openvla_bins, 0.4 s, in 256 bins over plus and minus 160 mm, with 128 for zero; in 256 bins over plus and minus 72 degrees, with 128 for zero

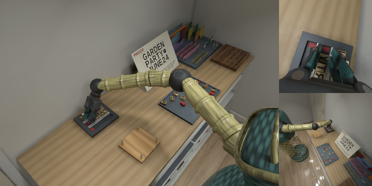R -309 157 1386, -30 86 42, -72 -49 49, 31. Base. Camera 1149, 1 -71 -71

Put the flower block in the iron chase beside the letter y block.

128 129 129 128 128 128 105 128 128 128
